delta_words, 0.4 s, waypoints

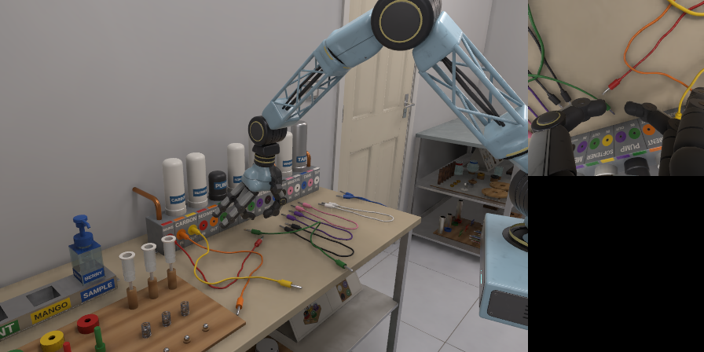R -15 516 1115, -9 99 7, -91 -5 -41, 27, tips 0 -27 158, 30 122 159, 0 23 160, -30 125 157. Base. Camera 1415, 0 33 95, 100 0 0

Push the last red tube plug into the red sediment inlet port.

R left 3 down 6 near 2 tipaway 5 cw 35 close 1t500501500i500503497m500500500r500500501 B500500500
